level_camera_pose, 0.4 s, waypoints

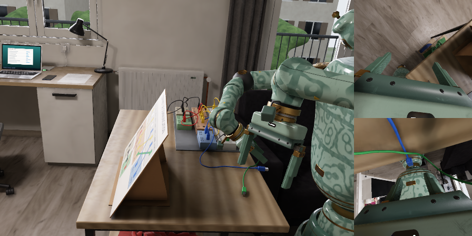R 343 522 1014, 77 63 -5, 6 1 100, 56. L 213 345 600, -19 97 -16, -62 1 79, 110. Base. Camera 582, 2 36 93, 100 -6 0
R586630503577563495506501600056 L553586400481597484438501579110 B500500500

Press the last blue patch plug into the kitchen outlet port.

R586641503577563495505501600022
